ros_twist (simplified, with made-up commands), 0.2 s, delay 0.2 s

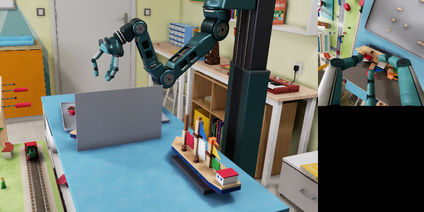R 610 154 261, 32 10 -94, -95 1 -32, 44, tips 0 -30 153, 26 15 152, -27 15 153. Base. Camera 690 1544 624, -21 -92 -34, -98 21 3

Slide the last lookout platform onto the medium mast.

twist: {linear: {x: 0.110, y: -0.190, z: -0.093}, angular: {x: -0.02, y: -0.12, z: -0.25}}
gripper: {position: 0.044}
thumb: {thumb_x: 0.000, thumb_y: 0.000, thumb_z: 0.000}
index: {index_x: 0.000, index_y: 0.000, index_z: 0.000}
middle: {middle_x: 0.000, middle_y: 0.000, middle_z: 0.000}
cmd_vel: {linear: {x: 0.000, y: 0.000}, angular: {z: 0.00}}
